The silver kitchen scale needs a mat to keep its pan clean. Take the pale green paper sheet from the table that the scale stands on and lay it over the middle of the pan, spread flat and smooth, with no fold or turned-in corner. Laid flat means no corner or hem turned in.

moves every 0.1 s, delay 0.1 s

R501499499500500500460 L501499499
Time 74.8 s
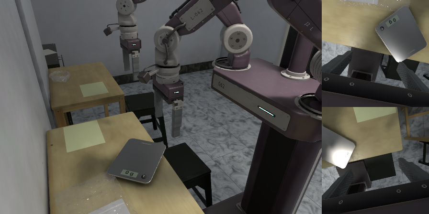C530 R468591477500600500459500591110e524493469 L503603398500600500459500591110e556499388

R499501499499502501460 L502499499
R496505498497505501460
R492509498496508502460 L502499497
R489512497494511503474 L503499495
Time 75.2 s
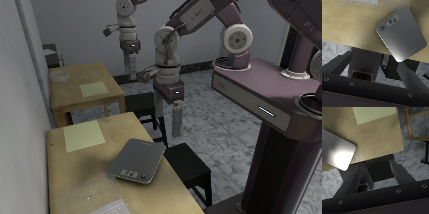C530 R466593476499600496465503593052e522494470 L504603398500600500459500591110e556499388

R486514496493514504500 L504499493
R483516495492516504500 L505500492
R482517495491517505500 L506500491
R481518495491517505500 L506499490
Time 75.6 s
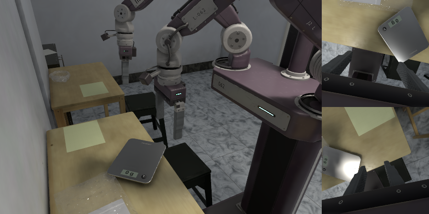C530 R458600474492599486485513598044e517499473 L505603395500600500459500591110e557498386

R482518495491517505500 L507499488
R481518495491517505500 L507499487
R481517496491517505500 L507499486
R481517496491517505500 L507499486
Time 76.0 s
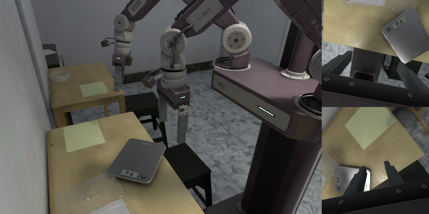C530 R450609472481596477509525596044e513505476 L507603390500600500459500591110e558496384

R481517496491517505500 L508499486
R481517496491517506500 L508499485
R481517496491517506500 L508500484
R481517497491517505500 L508500484
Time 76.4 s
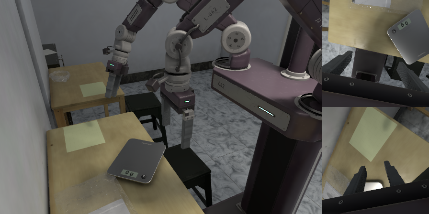C530 R442616471469590471529538588044e509511479 L510603384500600500459500591110e560495381

R480517497491517505500 L508499485
R480516497491517505500 L509499485
R481516497491517505500 L508499485
R481516497491517505500 L508499485
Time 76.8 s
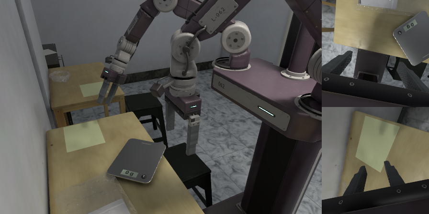C530 R433624470456584469547551572044e505519480 L513603378500600500459500591110e562493378

R480517498491517506500 L508499486
R480517498491517506500 L508500486
R480516498491517505500 L507500487
R480516498491517505500 L506499488
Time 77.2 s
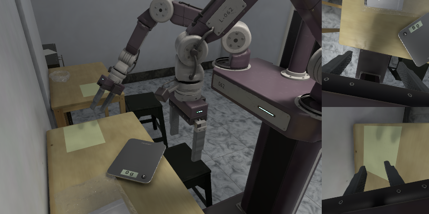C530 R426631469445578470557561555044e502526480 L515603373500600500459500591110e563492376

R481516497491517505500 L506499489
R482515498492516505500 L506499490
R484512499493514505500 L505499492
R487510499494512504500 L504499493
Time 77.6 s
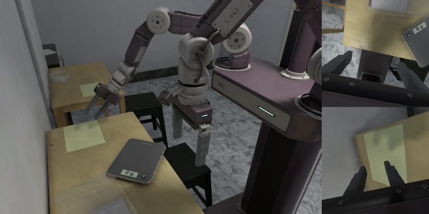C530 R418638469435571475564570532044e499536478 L517603368500600500459500591110e564491374

R490507499496509503500 L504500495
R493505499497507502500 L503500497
R497502499 L502500498
R499500499
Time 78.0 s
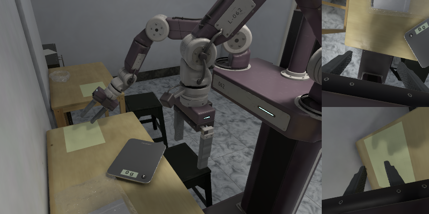C530 R414642468429568479565574520044e498543476 L518603367500600500459500591110e564491373

R500498499500500501500
hold
hold
hold
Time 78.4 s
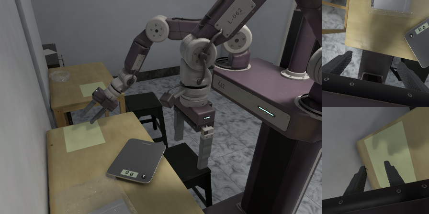C530 R413642468429567479564574519044e498543476 L518603367500600500459500591110e564491373

hold
R502498499 L502499499
R503497499 L503498499
hold
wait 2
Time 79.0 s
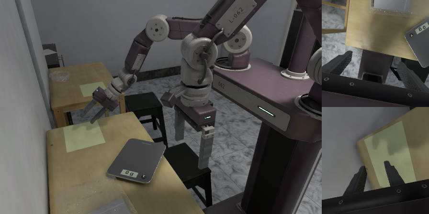C530 R414641468429567479564574520044e498543476 L518603366500600500459500591110e565491373

R501508500
R501516500
R501522500
R501523500
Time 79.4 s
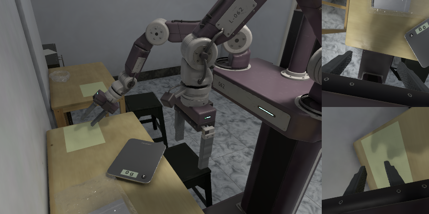C530 R414646468429567479564574519044e497546476 L518603366500600500459500591110e565491373

R501518499
R501510499
R502505500500501500500
hold
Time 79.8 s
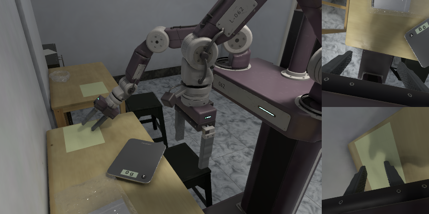C530 R413652468428566479564575519043e498554476 L519603366500600500459500591110e565491373

hold
hold
R506504504
R511504509
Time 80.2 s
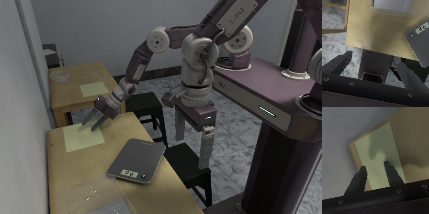C530 R414652469428566479564575519042e498554477 L518603366500600500459500591110e565491373

R517504516
R522503522
R524503525
R524503525
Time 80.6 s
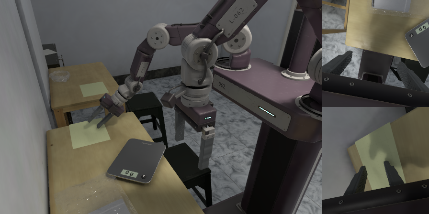C530 R421652476428566479563575519043e499551483 L518603366500600500459500591110e565491373

R524502524
R524502524
R524502524
R524501524
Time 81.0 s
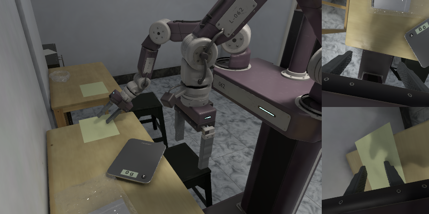C530 R430652486428566479563575519043e502548491 L518603366500600500459500591110e565491373

R523501523
R522501521
R518500517
R513499512
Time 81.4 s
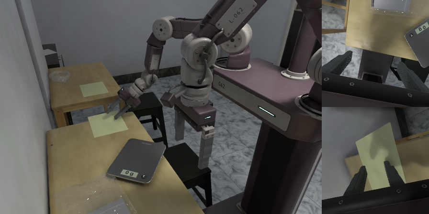C530 R438652495428566479564575519043e505547499 L518603367500600500459500591110e565491373

R507494506
R504487503
R504480506501499502500
R507479512502498504500
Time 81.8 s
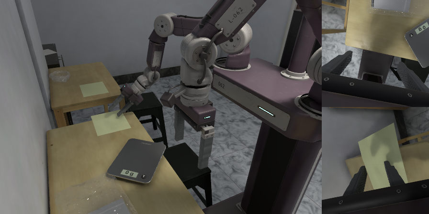C530 R439649497429567479564574519044e506544500 L518603367500600500459500591110e565491373

R511486523503496506500
R514495533504494509500
R517500538504493511500
R517502537505494511500
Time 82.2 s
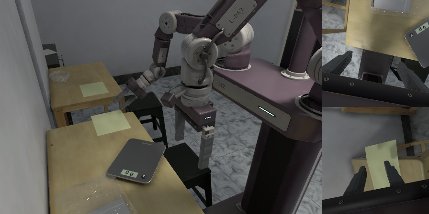C530 R444644508423560477555579527044e512542508 L518603366500600500459500591110e565491373

R515511529505495510500
R512521519504496508500
R508527509503497506500
R504526502502498504500
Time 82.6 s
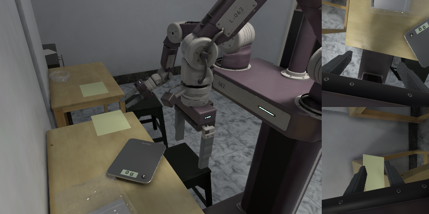C530 R449652519418551474540584536044e522559518 L518603367500600500459500591110e565491373

R503521500501499503500
R502514499
R502507500501500501500
hold
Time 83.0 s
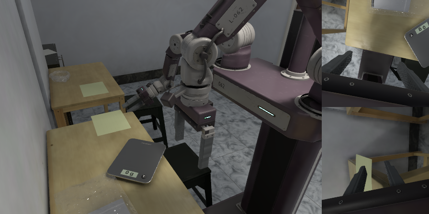C530 R450659519417548473538585537044e524567517 L518603367500600500459500591110e565491373

hold
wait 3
R500499500
hold
hold
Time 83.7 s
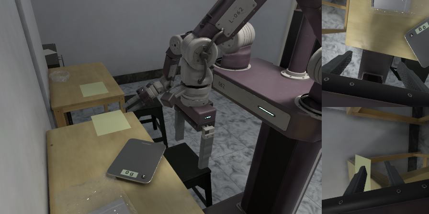C530 R450659519417548474537585538044e524568517 L518603367500600500459500591110e565491373

hold
R493499496
R485499492
R477500487
R475500486
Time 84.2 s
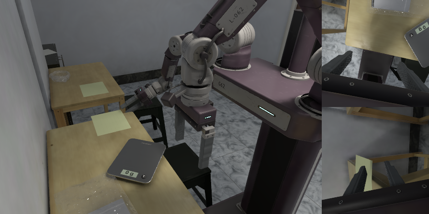C530 R446659517417548474537585537044e521569514 L518603367500600500459500591110e565491373

R479499488
R486498492500500500478
R494496496
R499493499500500500477
